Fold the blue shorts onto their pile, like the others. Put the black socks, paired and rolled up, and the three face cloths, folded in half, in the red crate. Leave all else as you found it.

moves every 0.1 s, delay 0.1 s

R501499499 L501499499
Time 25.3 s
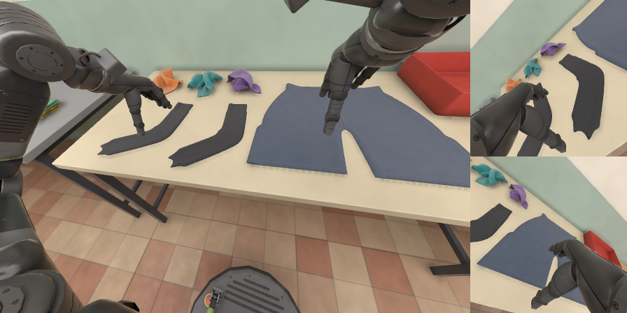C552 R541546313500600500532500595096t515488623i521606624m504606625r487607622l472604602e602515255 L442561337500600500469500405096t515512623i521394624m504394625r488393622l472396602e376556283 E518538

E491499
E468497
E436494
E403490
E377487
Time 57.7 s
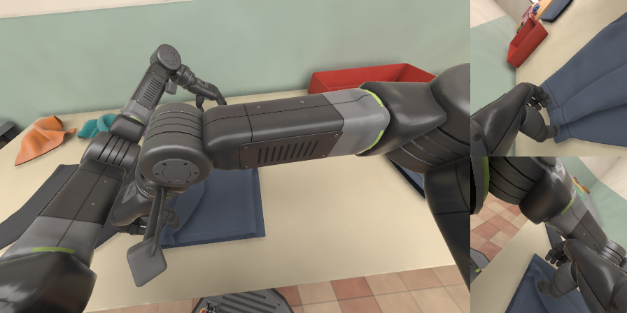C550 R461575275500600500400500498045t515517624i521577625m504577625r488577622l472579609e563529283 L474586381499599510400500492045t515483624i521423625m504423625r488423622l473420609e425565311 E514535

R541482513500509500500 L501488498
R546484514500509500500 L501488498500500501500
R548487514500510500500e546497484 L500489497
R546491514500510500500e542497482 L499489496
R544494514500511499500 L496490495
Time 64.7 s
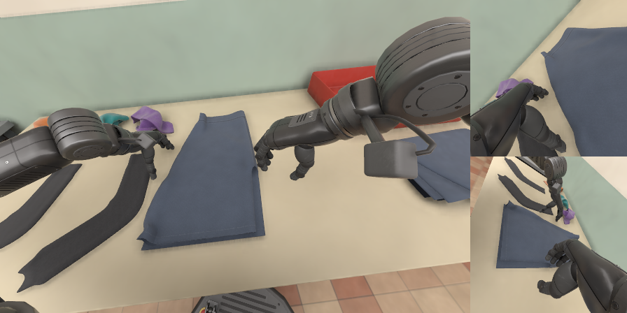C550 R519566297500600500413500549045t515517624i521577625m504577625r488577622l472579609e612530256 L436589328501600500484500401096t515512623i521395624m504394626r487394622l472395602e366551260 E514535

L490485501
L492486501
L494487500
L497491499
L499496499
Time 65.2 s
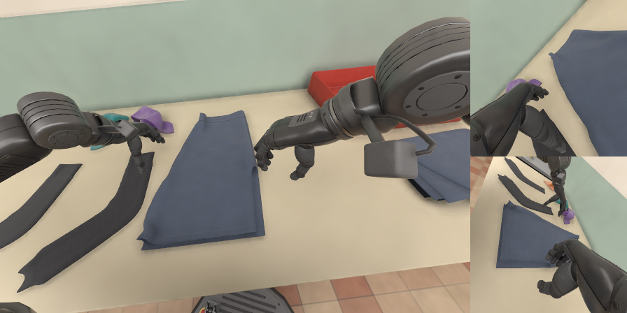C550 R519566297500600500413500549045t515517624i521577625m504577625r488577622l472579609e612530256 L432583329500600500484500401096t515512623i521395624m504394626r487394622l472395602e366550258 E514535

hold
hold
hold
B500500504
B500498516
B501496533
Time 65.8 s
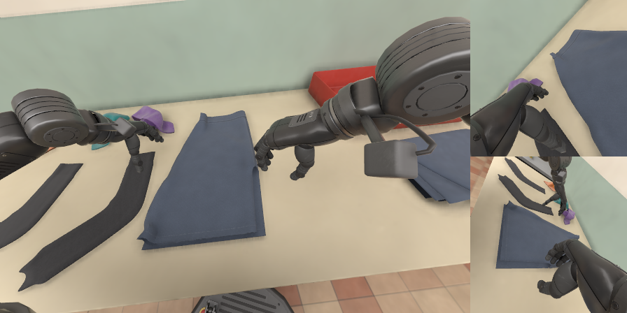C550 R519566297500600500413500549045t515517624i521577625m504577625r488577622l472579609e613530255 L432583329500600500484500401096t515512623i521395624m504394626r487394622l472395602e366550260 E514535

B502494549
B502493559
B502493563
B502493563
B502493559
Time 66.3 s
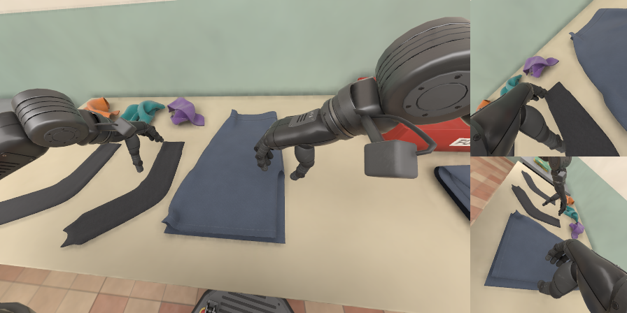C550 R519566297500600500413500549045t515517624i521577625m504577625r488577622l472579609e612530256 L432582329500600500484500401096t515512623i521395624m504394626r487394622l472395602e366550258 E514535

B502495550
B501497534
B500498517
hold
hold
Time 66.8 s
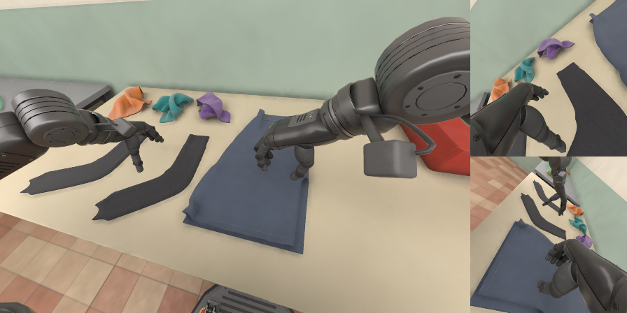C550 R519566297500600500413500549045t515517624i521577625m504577625r487577622l472579609e612530257 L432583329500600500484500401096t515512623i521395624m504394626r487394622l472395602e366550258 E514535

hold
hold
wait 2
E489497
E468491
E448485
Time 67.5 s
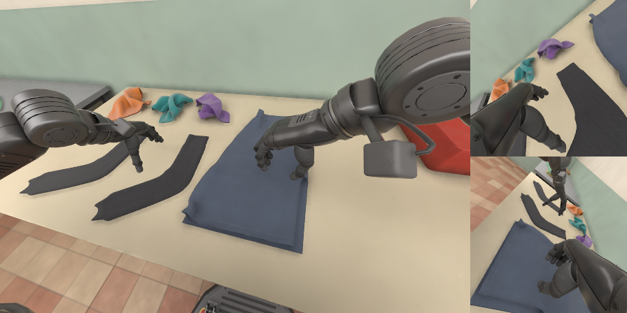C549 R516567297500600500411500545045t515517624i521577625m504577625r488577622l472579609e611530261 L428583325500600500489500401096t515512623i521395624m504394626r487394622l472395602e364550252 E512535

E444484
E459489
hold
hold
hold
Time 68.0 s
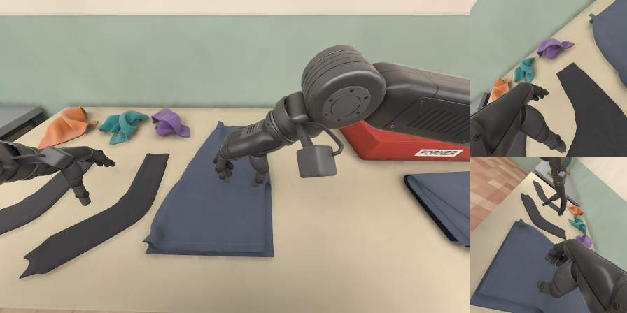C547 R502568298500600500404500527045t515517624i521577625m504577625r488577622l472579609e602531281 L410584309500600500508500400096t515512623i521395624m504394626r487394622l472395602e362551225 E500532

hold
hold
hold
R505499507500502500500t500497500i500503500m500503500r500503500l500503500 L510496505500502500500t500493502i500503501m500503500r500502500l500502501
R508499516500505500500t500493500i500506500m500507500r500507500l501504500 L519493512500504500500t500487502i500508501m500508500r500508500l500506503
R511500523499507500500t500494500i500506500r500506500 L525492518499505500500t500485501i500512501m500512500r500511500l500508504
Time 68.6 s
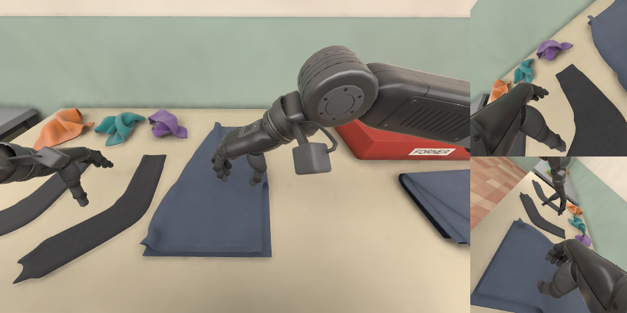C547 R503568302500600500405500530050t515515625i521579625m504579625r487580622l472582609e603532282 L413583311501600500506500400095t515507625i521398626m504397626r488396622l472398603e363553230 E500532

R512501526499508500500m500504500l501503500 L528492521499506500500t500489500m500511500r500511500
R513502529499509500500l500503500 L531492523499507499500t500492499i500505498m500511499r500511500l500504502
R513502531499510500500 L533492525499507499500t500496500i500506499m500511500r500511500l501507503
R513502534499510499500e499500501 L536492527499508499500t500494500i500509500m500505500r500504500l501510503
R513503536499511499500e497499502 L538493530500509499500i500505500m500505500r500504500
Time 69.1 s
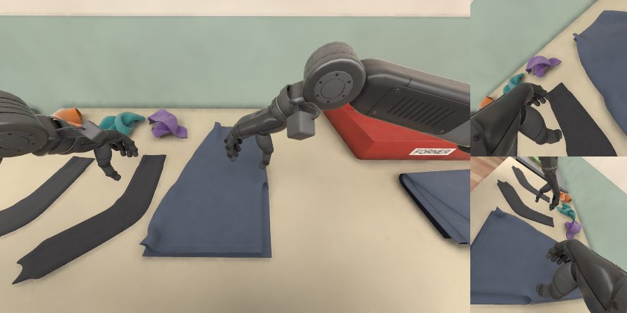C547 R510569319501600496412502547058t515511624i521583625m504583625r487583622l473586609e603533281 L431579325502600497492497400063t515492625i521414626m504414625r488413622l473411609e370559253 E500532

R512505538499512500500e495502504 L539494532500509499500i500504500r500503500l500505501
R512506538499512500500e494503505 L539495533499509499500t500493500i500503500m500504500
R511507540499512499500 L540497535499510500500t500499500i500502500m500501500
R510506541499513499500 L540497536500510500500t500493500i500504500m500502500e533499538
R509507542499513500500 L540497537500510499500t500503500i500499500m499500500
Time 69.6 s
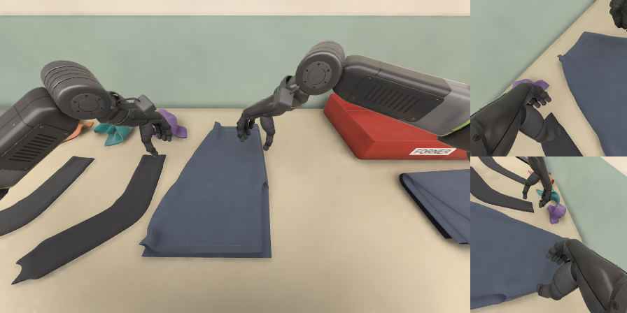C547 R515572338500600493423505564058t515511624i521583625m504583625r487583622l473586609e599535284 L450577341502600495476495403055t515487625i521418626m504417625r488416622l473414609e386561276 E500532

R508507541499512500500 L538498536499509498500i500499500
R506509540499511500500 L538499537499509499500m500499500
R505509540499510500500e478504512 L536501537500509499500
R504511538499508500500e476503512 L534503536500509499500
R502510536500507500500e475506512 L531506534499508499500
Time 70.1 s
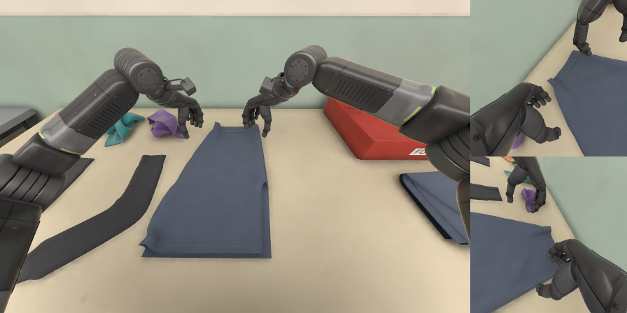C547 R518579361499599490437507577058t515511624i521583625m504583625r487583622l473586609e589537290 L471579362503600491458493409058t515489625i521417626m504417625r488416622l473414609e407559291 E500532

R501512533500507500500 L529509532499507499500
R501512532500507500500 L527511531500506499500
R500510529500506500500 L523512529500506499500
R499510526499506500500 L520511526500505499500
R499509522500505500500 L518509523500505500500
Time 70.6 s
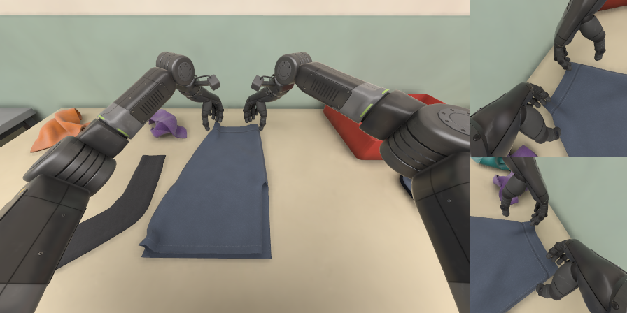C547 R519584376497599488445508583058t515511624i521583625m504583625r487583622l473586609e575541295 L483584376503599488449491414058t515489625i521417626m504417625r488416622l473414609e429556298 E500532

R499508518500504500500 L515508519500504500500
R499504510 L509505511
R499500502
hold
hold
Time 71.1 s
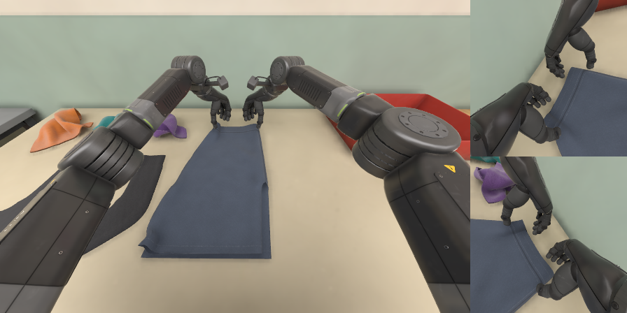C547 R518587381497599488448509585058t515511624i521583625m504583625r487583622l473586609e568543297 L487587382502599488446491416058t515489625i521417626m504417625r488416622l473414609e439554299 E500532

hold
R500499499
hold
L498499498
hold
hold
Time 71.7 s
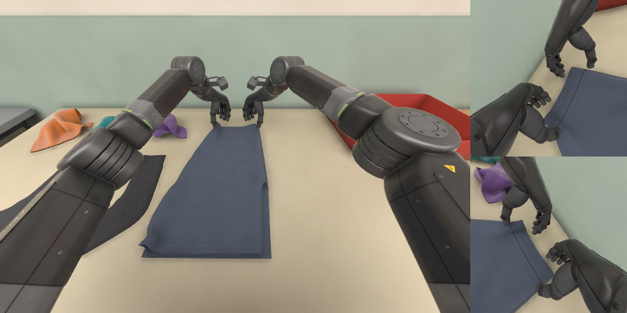C547 R518587381497599488448509585058t515511624i521583625m504583625r487583622l473586609e568543297 L487587382502599488446491416058t515489625i521417626m504417625r488416622l473414609e438554299 E500532

hold
R500500498
R500505499 L501505499501500499500
R499512500501500501500 L501511500
R498516500502500501500 L501515500502500499500
R499516500 L502515500
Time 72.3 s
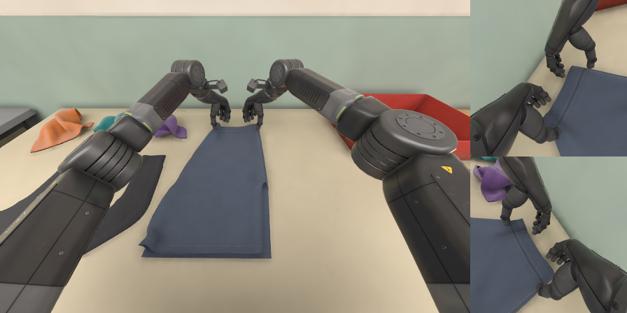C547 R518591382496599489448507585058t515511624i521583625m504583625r487583622l473586609e569546297 L487591382504599489446493416058t515489625i521417626m504417625r488416622l473414609e438557299 E500532

R499514500502501501500 L501515500502500499500
R498514500 L501514500
R499510500 L500510499501500499500
R499506499 L500505498
L500505498
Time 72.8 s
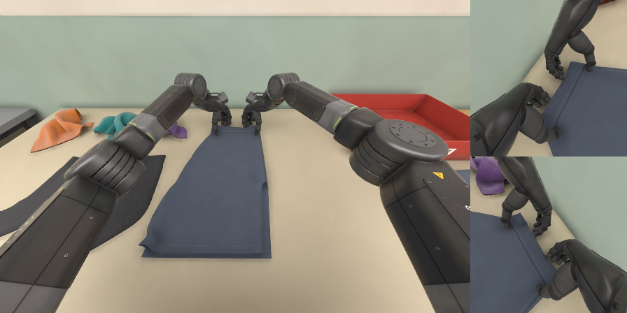C547 R517597383495600492449505586058t515510624i521583625m504582625r487583622l473586609e569549298 L488596383505600492446496416059t515490625i521417626m504417625r488416622l473414609e436561299 E500532

R500505498
hold
R500504498m500502501
hold
L500504498m500499502
R500503498t501502500 L500503498
Lt501499500
hold
Rm500502502 Lm500498502
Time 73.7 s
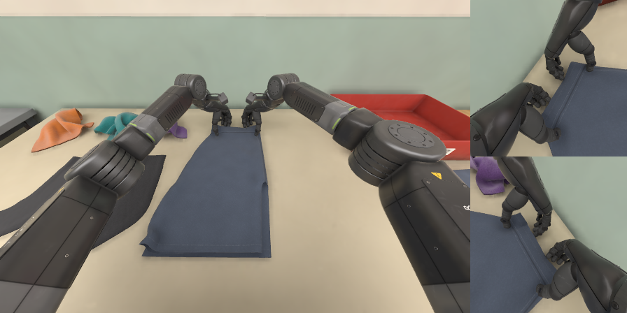C547 R517596383495600492449504586058t515510624i521583625m504583625r487583622l473586609e569549298 L488596384505600493446497416058t515490624i521417626m504418626r488416622l473414609e437561300 E500532

Lt500498500
Lm501497501
Rm500503501
Rt500506500i500495500m500495500r500495500l500494500 Lt500495500i500505500m500505500r500505500l500504500
R500504497 L500504497
R500504496t500505500i500495500r500495500l500494500 L499504495m500505500r500505500l500504500
R501503495t500505500i500495500m500495500r500495500l500494500 L499503494t500495500i500505500m500505500r500505500l500504500
R501503494i500495500m500495500r500495500l500494500 L499503495i500505500m500505500r500505500l500504500
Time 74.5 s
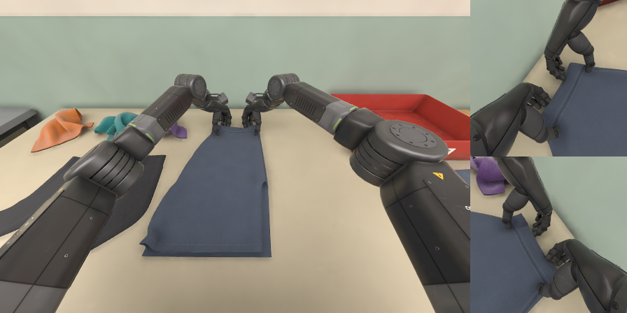C547 R517596382495600492449505586050t515513624i521578625m504579625r488578622l473578609e570549298 L488596383505600492446496416050t514486624i521421626m504422625r488422622l473419609e435562299 E500532

R501503494t500505500i500495500m500495500r500495500l500494500 L499503495t501496500i500505500m500505500r500505500l500504500
R500503495t501504500i500495500m500495500r500495500l500495500 L499503494t501496500i500506500m500505500r500506500l500504500
R500503495t501504500i500495500m500495500r500495500l500495500 L499503494t501495500i500506500m500505500r500506500l500504500
R500503495t501504500i500495500m500495500r500495500l500495500 L499503495t501496500i500506500m500505500r500506500l500504500
R500503495t501505500i500495500m500495500r500495500l500495500 L499503496t501496500i500507499m500504500r500506500l500504500
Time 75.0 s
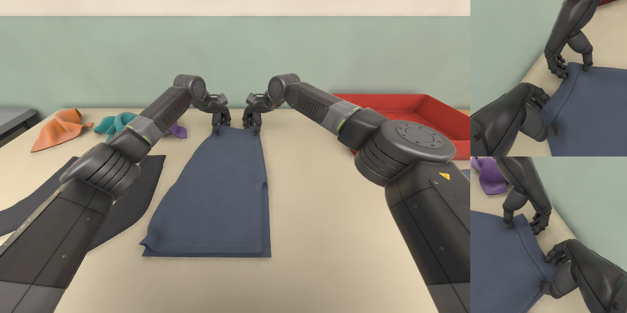C547 R517596381495599491449505586038t514519624i521571626m504571625r488570622l472570609e572549297 L488596381505600492446496416037t514481624i521429626m504429625r488431622l473425609e434563299 E500532

R501503495i500494500m500495500r500495500l500495500 L499503495t501496500i500507499m500504500r500506500l500504500
R501504495t502505500i500494500m500495500r500495500l500495500 L500504495t501496500i500507499m500504500r500506500l500504500
Ri500494500m500495500r500495500l500495500 L500504495t501496500i500505500m500504500r500506500l500505500
R500504496t501505501i500493500m500495500r500495500l500495500 L500503495t501496500i500504500m500504500r500506500l500505500
R500504495t501505500i500493499m500494499r500495500l500495500 L499503496t501496500i500504500m500505500r500506499l500505500
